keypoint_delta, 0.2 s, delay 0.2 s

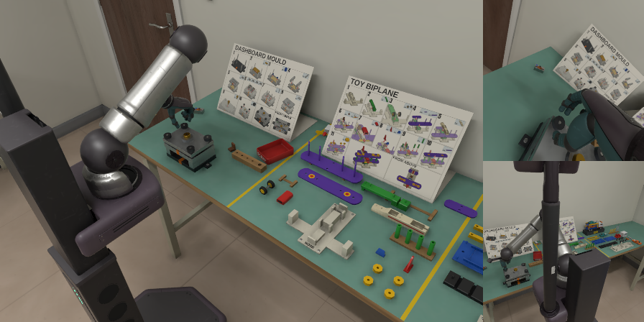R -296 826 1288, 3 100 3, 64 -4 77, 39, tips 15 20 124, 23 74 125, 6 74 125, -10 41 66, -21 39 60. Base. Camera 941, -5 63 78, 100 8 0

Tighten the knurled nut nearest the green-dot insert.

R501513499508499509488500494t500506500i500493500m501493500r500500500l500500500 B500500500
